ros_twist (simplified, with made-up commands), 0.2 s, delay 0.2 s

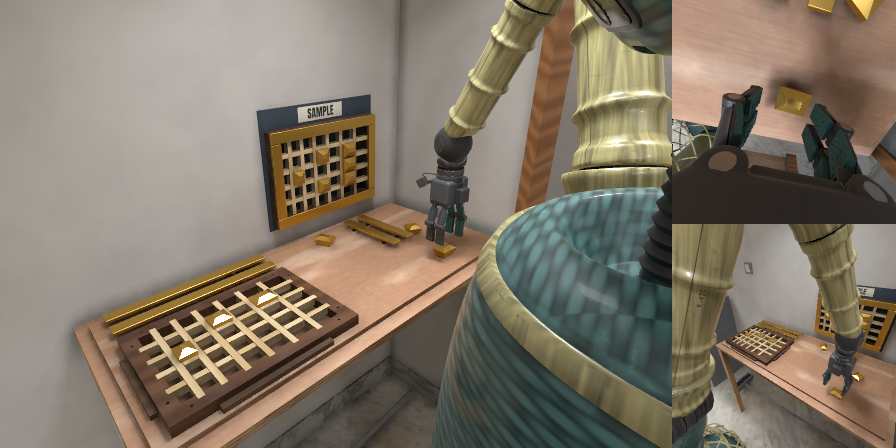R 428 -577 83, 0 1 -100, -28 -96 -1, 64. Camera 96 336 533, 55 -73 -41, -81 -59 -3

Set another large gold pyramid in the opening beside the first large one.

twist: {linear: {x: -0.001, y: -0.006, z: -0.026}, angular: {x: 0.00, y: 0.00, z: 0.00}}
gripper: {position: 0.064}
